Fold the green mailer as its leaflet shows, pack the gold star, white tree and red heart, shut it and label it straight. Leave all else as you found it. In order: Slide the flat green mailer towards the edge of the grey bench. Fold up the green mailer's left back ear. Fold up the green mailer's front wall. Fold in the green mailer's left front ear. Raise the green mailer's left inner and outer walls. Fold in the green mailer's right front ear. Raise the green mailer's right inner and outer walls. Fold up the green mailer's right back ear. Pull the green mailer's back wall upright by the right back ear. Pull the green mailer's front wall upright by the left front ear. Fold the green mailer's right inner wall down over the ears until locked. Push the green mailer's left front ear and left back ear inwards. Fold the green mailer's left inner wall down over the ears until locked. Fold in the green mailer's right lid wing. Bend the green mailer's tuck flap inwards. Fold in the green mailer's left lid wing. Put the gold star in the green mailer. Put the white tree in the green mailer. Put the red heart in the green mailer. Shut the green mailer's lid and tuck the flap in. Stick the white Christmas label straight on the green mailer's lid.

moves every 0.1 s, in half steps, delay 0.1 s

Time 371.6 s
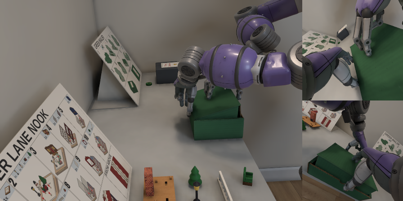C524 R559597474490600499400491503087t514497625i524599626m506599625r490540566e599548549 L527605473493600502509502400061t515491624i524415626m506415625r490459566e592553410

R504514500500500480500i500499500m499499501 L490478492
R504512500498500486500 L492472490t499500500
R504508500m500496501 L494482492
R504506502500500496500m500494500 L498492498
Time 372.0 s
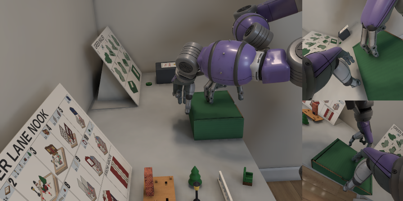C524 R560599474504600499400504503088t515497625i524597626m506602625r490540566e598547548 L525601471493600502509502400061t516491624i524415626m506415625r490459566e591551410

Rm500493500 L500500502
Rm500493500
R502500500t500501500i500498500m500496501 L500498498t500497500i500502500m500503500
R502488500t500507500i500492500m500492501 L500486494t500491500i500508500m500508500
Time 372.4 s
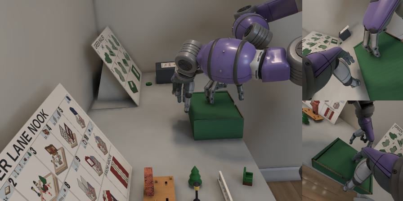C524 R560600474505600499400505502086t515497625i524597626m506599625r490540566e599548548 L525600471493600502509502400061t515491624i524415626m506415625r490459566e591551410

R500472506500500500500t500510500i500489500m500488501 L504472488t500488500i500511500m500512500
R496468530502502506500t500510500i500491500m500489500 L518466482498504496500t500489500i500512500m500512500
R494474556504502512500t500502500i500496500m500495500 L532468476498506492500t500499500i500501500m500501500
R494484576504502514500t500502500i500498500m500498500e534478562 L542470474498506490500t501493499i500504499m500503499r500500499
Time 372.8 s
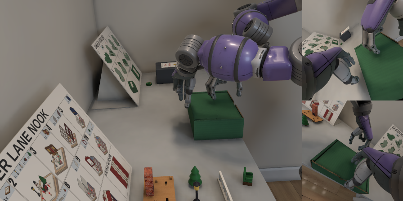C524 R560595476503600500400503503066t515506625i524587626m506587626r490540566e599546551 L526596468494600501508502400038t515480624i524426626m506427625r490459566e591550406

R492488588506502518500t500500499m500499500e544476570 L544472474498506490500t500498500i500504500m500503500r500501500
R492490592506502520500t500507500i500496500m500495499r500500499e554480572 L540474476500506490500t500497500e506494462
R492490594506502520500t500501500i500499500m500499500r500500501e562482570 L534478480500506490500t500499500i500501500m501500500r500500501
R490490598506502520500i500501500e568480568 L524484484t501490498i500504499m500504499r500499499
